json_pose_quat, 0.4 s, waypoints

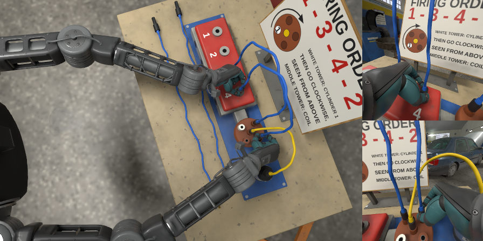R 834 -216 976, 23 56 -80, 94 -33 4, 3, tips 16 34 123, 16 59 125, 6 45 63, -10 43 55. L 823 -36 968, 39 -51 -77, -82 -57 -3, 7, tips 17 -31 124, 18 -61 126, 6 -45 63, -10 -43 56. Base. Camera 541 -216 1956, 5 14 -99, 95 -32 0
{"right": {"position": [0.834, -0.216, 0.976], "rotation": [0.169, -0.770, -0.552, -0.271], "gripper": 0.003, "thumb": [0.016, 0.034, 0.123], "index": [0.016, 0.059, 0.125], "middle": [0.006, 0.045, 0.063], "ring": [-0.010, 0.043, 0.055]}, "left": {"position": [0.823, -0.036, 0.968], "rotation": [0.142, 0.832, -0.439, 0.308], "gripper": 0.007, "thumb": [0.017, -0.031, 0.124], "index": [0.018, -0.061, 0.126], "middle": [0.006, -0.045, 0.063], "ring": [-0.010, -0.043, 0.056]}, "base": [0.000, 0.000, 0.000]}

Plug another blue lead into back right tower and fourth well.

{"right": {"position": [0.824, -0.216, 0.954], "rotation": [0.171, -0.772, -0.552, -0.265], "gripper": 0.000, "thumb": [0.018, 0.060, 0.112], "index": [0.022, 0.031, 0.111], "ring": [-0.010, 0.043, 0.056]}, "left": {"position": [0.814, -0.034, 0.947], "rotation": [0.142, 0.834, -0.439, 0.303], "gripper": 0.000, "thumb": [0.018, -0.061, 0.112], "index": [0.020, -0.033, 0.112], "middle": [0.006, -0.045, 0.062]}}
